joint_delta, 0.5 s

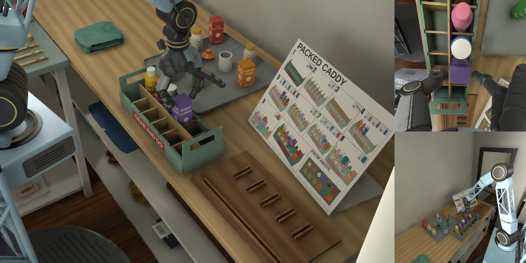R joints 31 17 15 131 -8 32 1, 513 -146 931, 2 -1 -100, 98 -18 3, 54, tips 0 -40 175, 30 122 159, 0 37 178, -30 124 157. Torso joints 462. Base. Camera -224 -967 1778, 52 53 -67, 72 -70 0

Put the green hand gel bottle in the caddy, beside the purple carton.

R451493514423509583556491t500505500i500503497m500495500r500500500 B500500500
